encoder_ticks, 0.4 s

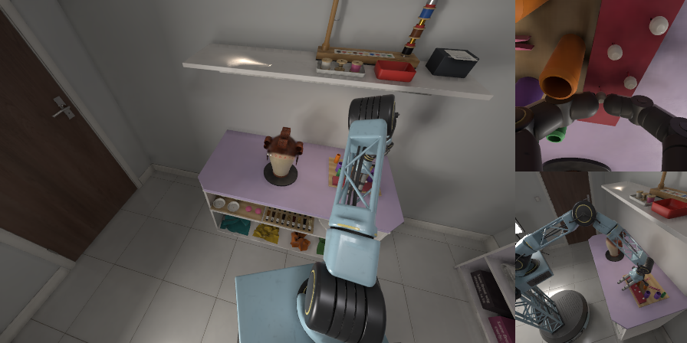R joints 26 63 -25 78 44 57 123, 671 -454 50, 6 25 -97, -98 22 -1, 4, tips 0 -15 158, 30 120 161, 0 13 161, -30 125 157. Torso joints 549. Base. Camera 18 191 938, 66 -10 -74, -15 -99 0
2349,2769,1767,2941,2546,2694,3451,4,0,-15,158,30,120,161,0,13,161,-30,125,157,549,0,0,2048

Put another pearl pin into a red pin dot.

2348,2766,1766,2942,2545,2695,3452,0,0,-11,155,30,115,165,0,3,155,-30,117,163,549,0,0,2048
